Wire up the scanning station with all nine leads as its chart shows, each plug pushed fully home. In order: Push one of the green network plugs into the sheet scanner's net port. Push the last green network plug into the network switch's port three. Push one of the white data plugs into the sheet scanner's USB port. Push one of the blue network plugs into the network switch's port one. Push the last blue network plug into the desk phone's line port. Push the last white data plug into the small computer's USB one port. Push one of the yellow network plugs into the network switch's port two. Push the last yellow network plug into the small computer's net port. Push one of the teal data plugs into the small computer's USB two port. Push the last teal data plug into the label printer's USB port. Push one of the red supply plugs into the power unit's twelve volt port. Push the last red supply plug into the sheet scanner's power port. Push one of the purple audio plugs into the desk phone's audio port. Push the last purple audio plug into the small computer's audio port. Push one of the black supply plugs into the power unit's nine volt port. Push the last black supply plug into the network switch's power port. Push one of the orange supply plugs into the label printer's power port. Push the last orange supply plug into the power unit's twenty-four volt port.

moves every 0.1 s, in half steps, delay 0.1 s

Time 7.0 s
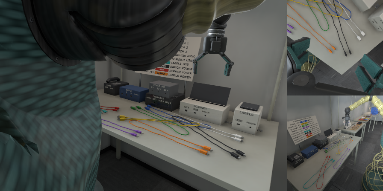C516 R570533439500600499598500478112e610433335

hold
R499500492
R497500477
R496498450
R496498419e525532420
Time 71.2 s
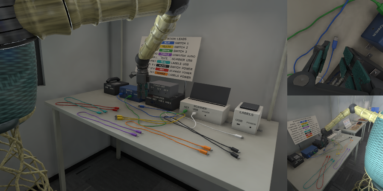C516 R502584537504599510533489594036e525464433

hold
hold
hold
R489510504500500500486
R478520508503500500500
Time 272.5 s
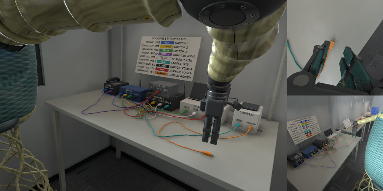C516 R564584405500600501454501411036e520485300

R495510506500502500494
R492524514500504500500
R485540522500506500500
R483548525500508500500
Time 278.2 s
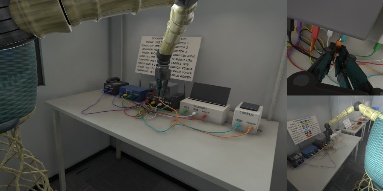C516 R530576519500600500579500439011e531460415

R500500503
R501500506
R504500508
R505500509
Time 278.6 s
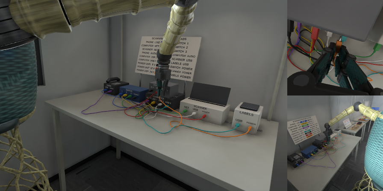C516 R530576520500600500579500439011e531460416

R505498509
R507498511
R508500512
R510500513
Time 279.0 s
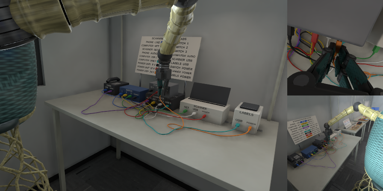C516 R532576522500600499579500439011e531460417

R510502513
R512502514
R510502513
hold
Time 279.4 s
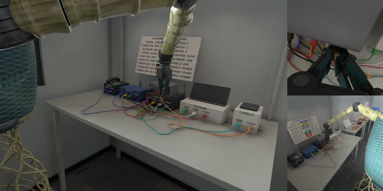C516 R533576523500600499579500439011e530461419

R503502505
R502502501
R500502500
hold
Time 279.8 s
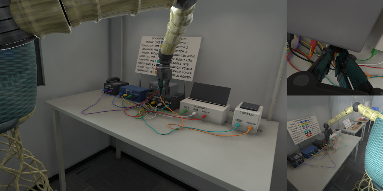C516 R533576523500600499579500439011e530461419

hold
R500500503500500500525
hold
hold
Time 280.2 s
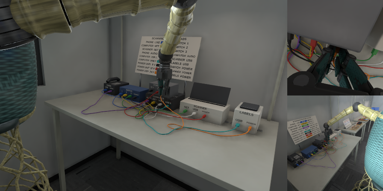C516 R533576523500600500579500439016e530461419

hold
R498500499
hold
R498492499
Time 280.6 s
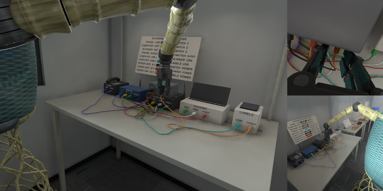C516 R533576523500600500579500439036e530461419

R495480496
R490456490e501476476
R485430483501502498500e501464463
R479406481505504497500e496444456
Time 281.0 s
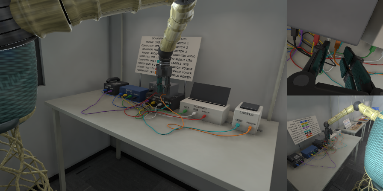C516 R532570522500600500579500439036e530458416

R472392480508508493500e491430447
R467382481512510492500e485422445
R462384483516514487500e481420444
R463390486517516485500e476422450
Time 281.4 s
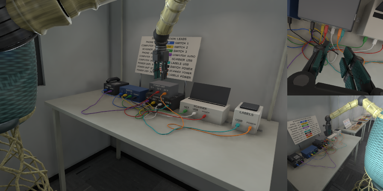C516 R526546518506599508575500434036e529444405

R465402490514514486500e473430460
R471418492513512487500e474444469
R478436493509510489500e479456475
R484454495506508492500
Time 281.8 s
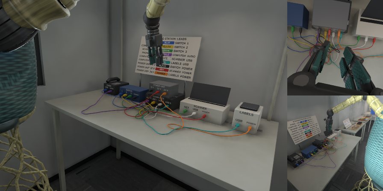C516 R519527516519597518568500427036e523428395

R490470497504504495500
R493486499501502498500
R497494500
hold
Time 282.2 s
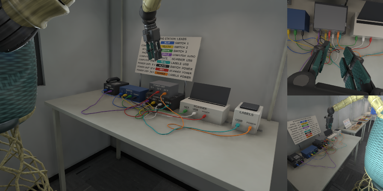C516 R517521515522596519566500425036e521423393

R500500500
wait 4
R499502502
hold
hold
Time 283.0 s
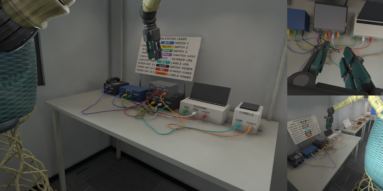C516 R517521515522596519566500425036e521423393

R500498500
hold
hold
hold
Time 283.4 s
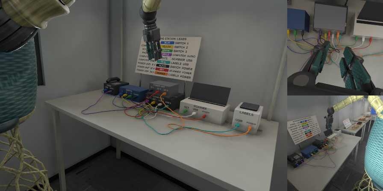C516 R517521515522596519566500425036e521423393

hold
hold
hold
hold
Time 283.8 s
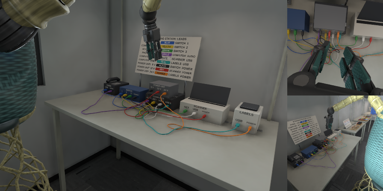C516 R517521515522596519566500425036e521423393

hold
hold
hold
hold
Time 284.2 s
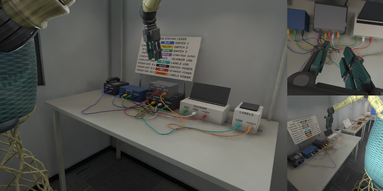C516 R517521515522596519566500425036e521423393

done
